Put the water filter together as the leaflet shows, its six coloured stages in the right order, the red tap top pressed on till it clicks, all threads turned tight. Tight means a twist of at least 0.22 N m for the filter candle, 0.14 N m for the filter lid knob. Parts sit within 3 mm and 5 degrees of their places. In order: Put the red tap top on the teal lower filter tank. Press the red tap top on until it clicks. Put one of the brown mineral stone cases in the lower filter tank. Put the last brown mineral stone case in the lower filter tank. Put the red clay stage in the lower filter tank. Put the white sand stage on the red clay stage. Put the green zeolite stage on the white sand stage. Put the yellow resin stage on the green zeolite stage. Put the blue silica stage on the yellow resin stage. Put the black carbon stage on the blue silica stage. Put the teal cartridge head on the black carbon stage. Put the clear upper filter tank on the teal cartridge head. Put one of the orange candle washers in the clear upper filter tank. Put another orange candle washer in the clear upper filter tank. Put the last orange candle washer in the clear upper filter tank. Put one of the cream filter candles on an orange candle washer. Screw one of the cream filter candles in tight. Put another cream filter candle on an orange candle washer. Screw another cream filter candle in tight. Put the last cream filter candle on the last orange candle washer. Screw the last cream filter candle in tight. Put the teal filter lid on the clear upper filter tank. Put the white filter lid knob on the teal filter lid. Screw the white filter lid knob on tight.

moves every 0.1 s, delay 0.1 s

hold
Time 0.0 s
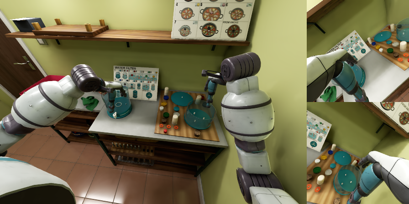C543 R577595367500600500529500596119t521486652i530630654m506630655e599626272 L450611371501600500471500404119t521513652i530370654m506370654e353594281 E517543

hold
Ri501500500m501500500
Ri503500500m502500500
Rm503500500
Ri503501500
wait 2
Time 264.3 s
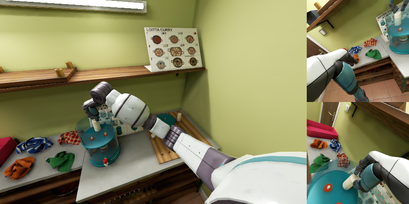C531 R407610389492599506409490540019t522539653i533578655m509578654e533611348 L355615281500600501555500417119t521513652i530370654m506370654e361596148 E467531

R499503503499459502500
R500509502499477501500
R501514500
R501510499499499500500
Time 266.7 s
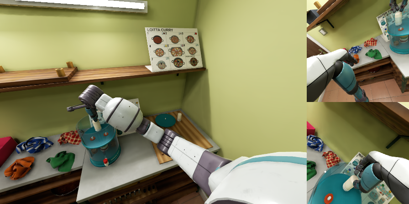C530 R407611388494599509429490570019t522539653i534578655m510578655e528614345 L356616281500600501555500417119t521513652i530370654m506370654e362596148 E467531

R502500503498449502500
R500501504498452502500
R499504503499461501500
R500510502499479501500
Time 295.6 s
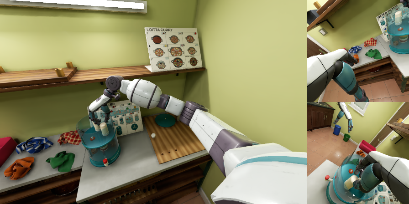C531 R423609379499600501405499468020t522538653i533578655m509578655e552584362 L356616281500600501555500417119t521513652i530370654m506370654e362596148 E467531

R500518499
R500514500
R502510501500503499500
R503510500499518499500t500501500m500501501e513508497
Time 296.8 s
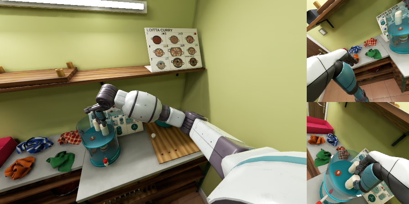C530 R423612378497600501444497583021t521538653i533578655m509581655e548598357 L355616281500600500555500417119t521513652i530370654m506370654e362597148 E467531

R497507499498548498500
R497495499499527498500m500495499
R499491499500501498500m500494498e493491504
R501492500500475498500t501501500e520493505
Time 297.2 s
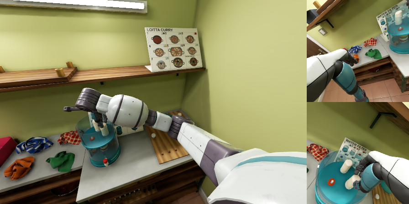C531 R423611377499600501481499598020t521538653i533578655m509579656e537599355 L356616280501600500555500417119t521513652i530370654m506370654e363596148 E467531

R503496500500458499500e535497503
R503499501500452500500m500501499e541496503
R502500501499450501500m500503500
R501501502499451501500
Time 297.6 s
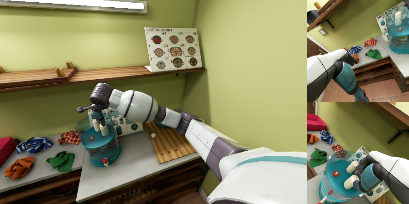C530 R423610378501600501423500564019t521538653i533578655m509576654e550597358 L355616281500600501555500417119t521513652i530370654m506370654e362596148 E467531

R500501502499454501500
R500501502499455501500
R500500502499455501500e503479509
R500500502498456501500e495472512
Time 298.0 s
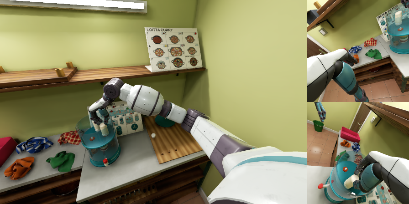C531 R423610378501600502400501501019t521538653i533578655m509578655e555591360 L356616281500600501555500417119t521513652i530370654m506370654e362596148 E467531

R500502502498464501500
R499511501499481501500
R499515500499495500500
hold
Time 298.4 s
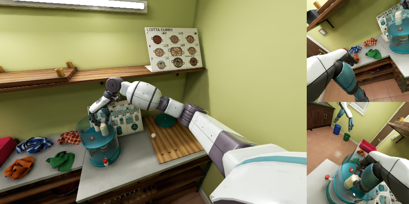C531 R423612378499600501405499468019t521538653i533578655m508577653e552588361 L356616281500600501555500417119t521513652i530370654m506370654e362596148 E467531

R503509500499508499500m501501501
R504509500499524499500
R505509500499537499500i501499500m501501502
R504509499499541499500
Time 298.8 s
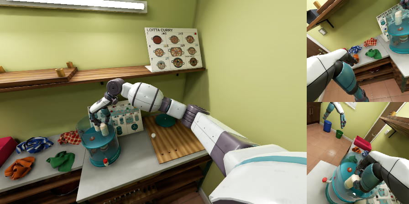C530 R423612379498600501400498499020t521538653i534578655m509579653e557589361 L356616281501600501555500417119t521513652i530370654m506370654e362597148 E467531

R503509498499542498500
R502509497499542498500
R501508497500544499500m500499502e489507498
R499506498500547499500t502500500m500497500e478507498
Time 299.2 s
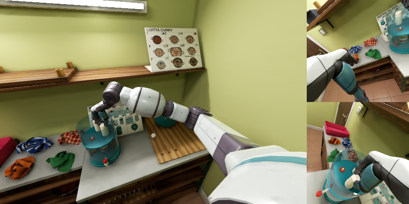C530 R424612378499600500419499558021t520538653i535578655m509581656e557591360 L356616281501600501555500417119t521513652i530370654m506370654e362596148 E467531

R498506498500550499500i499499500e464510497
R497507500500554498500t503501500m500497499e450511494
R496503500500547498500t503501500m500496499e451507494
R496495500501525499500i499500500m500497499
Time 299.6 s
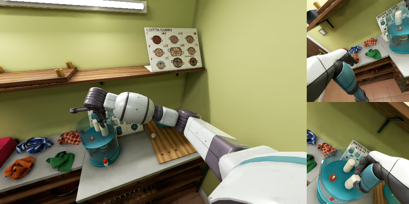C530 R423612378499600500479500598022t520536653i534577655m509580656e539595358 L356616281500600500555500417119t521513652i530370654m506370654e362596148 E467531

R498491500501496499500t504503500
R500492501501468499500m500496498
R503496500500450500500t500501500
R504499500500444501500t498500500m500501500e550480508
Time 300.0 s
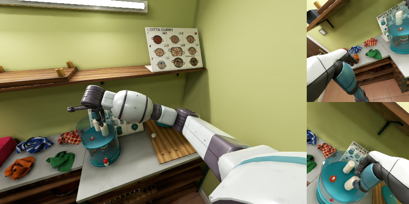C531 R423610377501600501445500583017t523539653i533577655m509576654e547592360 L356616281501600501555500417119t521513652i530370654m506370654e362596148 E467531

R502500501500447501500t498499500i501501500e546457514
R500499503499453501500e535445515
R500500503498458501500e523447512
R501500502498461502500e510461508
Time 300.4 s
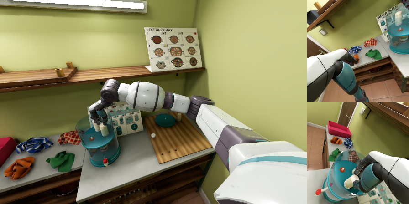C531 R423610378501600502403501525019t522538653i534578655m509578655e561571365 L356616281500600501555500417119t521513652i530370654m506370654e362596148 E467531

R501499502498463502500
R501499503498463501500
R500504502498468500500
R498511501499483500500
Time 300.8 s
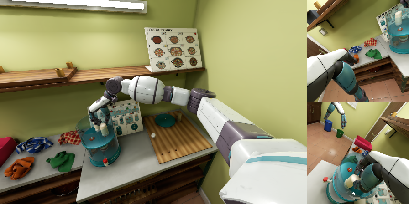C531 R423610378499600501404500472019t522538653i534578655m509578655e557569366 L356616281500600501555500417119t521513652i530370654m506370654e362596148 E467531

R499514500e497504499
R501510499e501501500
R503509499499506499500e505501500
R504509500499519499500m500502501
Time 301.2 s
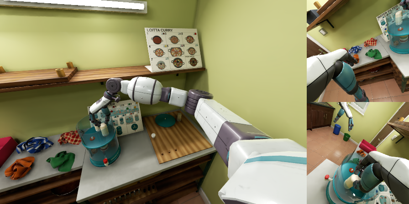C530 R423612379498600501404499471020t521538653i534578655m509577653e557569367 L356616281501600501555500417119t521513652i530370654m506370654e362597149 E467531

R504509499499530499500i499499500m500502502
R505508499499535499500e518488501
R504508499499536499500t501501500e512488501
R503509498500535499500m500500502
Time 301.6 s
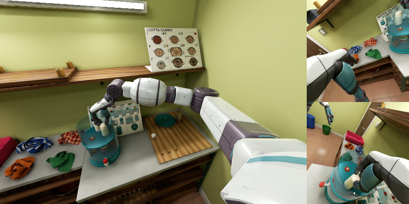C530 R423612379498600501402498519021t521538653i533579655m509579654e564565367 L356616281501600501555500417119t521513652i530370654m506370654e362597148 E467531

R502509498500535498500
R501509498499538498500m500499502
R500509498499541499500
R500509497499544499500e470506502
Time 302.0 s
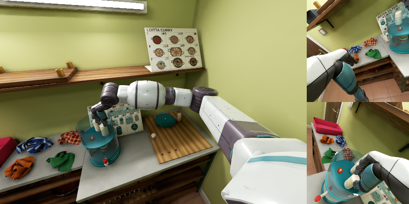C530 R423612378498600501427498568020t521538653i533578655m509579654e559567367 L356616281500600500555500417119t521513652i530370654m506370654e362597148 E467531

R499509498498550498500i500499500m500499502e457505501
R497507501499552498500m500497500e448507499
R497506500501534498500i500498500e463506498
Rt502502499m501498499e483503499
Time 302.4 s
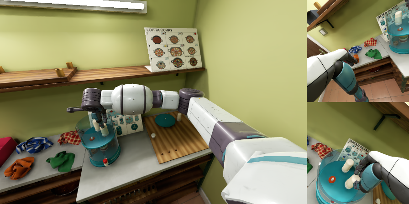C530 R423612378499600501483499599021t519537653i533577654m509579656e543568367 L356616281500600500555500417119t521513652i530370654m506370654e362596148 E467531

R499506500500502499500t504502500
hold
R499505500t505503500i500501500m500497498
R498498500
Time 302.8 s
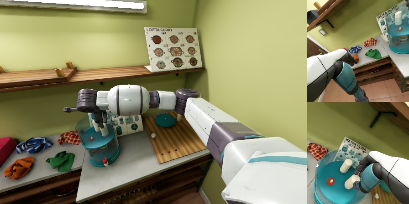C530 R423612377499600501484499599021t520536653i534577654m510579656e542568366 L356616281500600501555500417119t521513652i530370654m506370654e362596148 E467531

R498492500500497500500
R499492500500477500500t504504499
R501495500500455500500t501502499e543490501
R503499501500450501500t498499500m500501500e546492500
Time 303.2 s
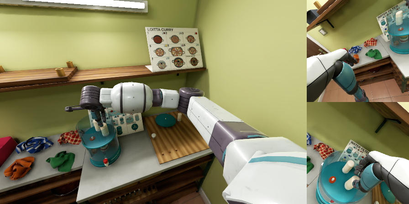C531 R423610377501600501452500588017t524540653i534578654m509576654e551566367 L356616281501600501555500417119t521513652i530370654m506370654e363596148 E467531

R503499501499453502500e538488500
R502502501499457501500
R499500502499460501500
R499501502499463501500e510497499
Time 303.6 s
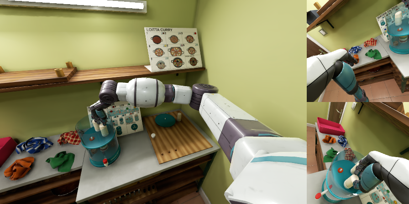C531 R423609377501600502408500540019t522538653i534578654m509578654e562562367 L356616281500600501555500417119t521513652i530370654m506370654e362596148 E467531

R500501502499464501500t499500500
R501500502499464501500
R500501501498464501500
R499502501498467501500
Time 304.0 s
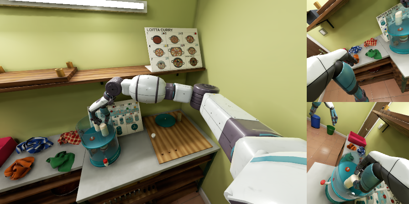C530 R423610378500600502401500486019t521538653i534578654m509578654e560563367 L356616281500600501555500417119t521513652i530370654m506370654e362596148 E467531

R499509501499479500500
R499515501
R500512500
R502509500500503499500m500501501
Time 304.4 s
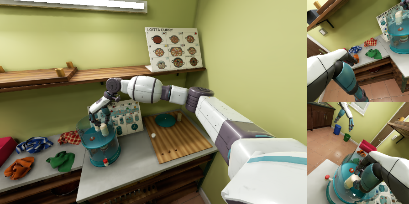C530 R423612379498600501405499468019t521538653i534577654m509577653e557566367 L356616281500600501555500417119t521513652i530370654m506370654e362596148 E467531

R503508500499516499500e512495500
R504508500499529499500i500501500m500501502e519492500
R505508499499535499500m500501502e518505498
R504508498499537499500t501500500m500501502e510527494
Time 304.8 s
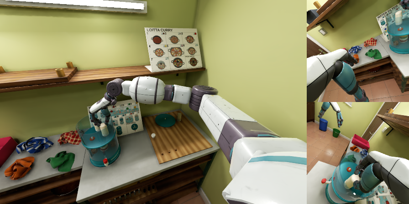C530 R423612379498600501400498503020t520538653i534578654m509579654e563565367 L356616281501600501555500417119t521513652i530370654m506370654e362597148 E467531

R502509498500538499500m500500502e499543491
R501509498500539498500t501502500m500500501e488551489
R501509498499543498500t501506499i500498500m500498500e478547489
R500509497499547498500e471531492
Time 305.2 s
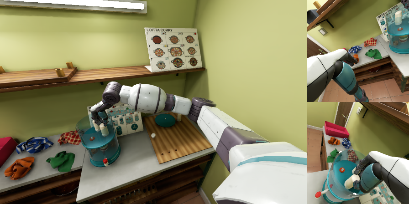C530 R423612378498600501419498558020t521539653i534578654m509581654e559584363 L356616281501600500555500417119t521513652i530370654m506370654e362597148 E467531

R499508498499550498500m500497500e462517495
R497508499499554498500e450513495
R496504500500547498500e451509495
R497496500500525498500e469504496
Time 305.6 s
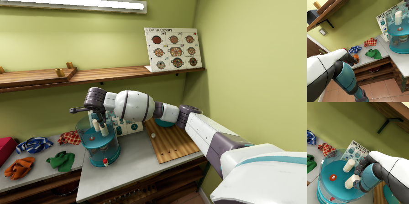C530 R423612378499600501478499598019t520539653i534577655m509580654e541589361 L356616281500600500555500417119t521513652i530370654m506370654e362597149 E467531

R498492501500497499500e497502499
R500493501500468500500t501505499i500498499m500497499e528496503
R503498501500450500500t500495501i500501500m500500501e545492505
R504498501500447501500
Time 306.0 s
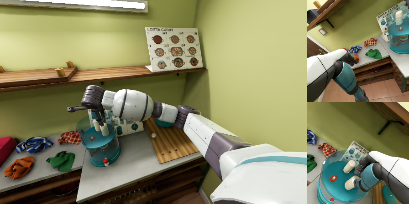C531 R423610377501600501445500583013t522543652i534576654m509578654e549588361 L356616281501600501555500417119t521513652i530370654m506370654e362596148 E467531

R502499501500450501500t500495501e538480505
R500500501499454501500e532461510
R499500502499458502500e523451511
R500501502498461501500e512458509
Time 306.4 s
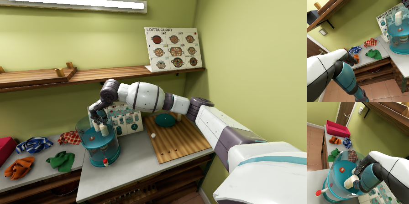C531 R423610377501600502404500528019t521538653i534578654m509578655e561574365 L356616281500600501555500417119t521513652i530370654m506370654e362596148 E467531

R501499503498463501500
R501500503498463501500
R500503502498466501500e484504501
R499509501499480501500
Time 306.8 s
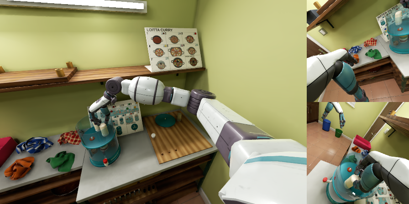C531 R423610378499600501404500473019t521538653i534578654m509578655e557569366 L356616281500600501555500417119t521513652i530370654m506370654e362596148 E467531

R499514501
R501510499
R502508499499503499500
R503508499499516498500
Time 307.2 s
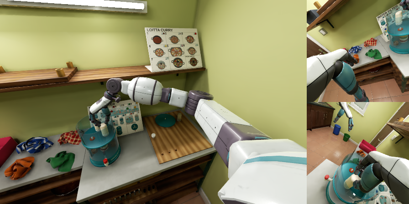C530 R423612379498600501405498470019t521538653i534578654m509578654e557571366 L356616281500600501555500417119t521513652i530370654m506370654e362596148 E467531

R503508499499529498500
R504508499500535499500e519488500
R504508498500536499500e514488501
R503508498499536499500e506495500
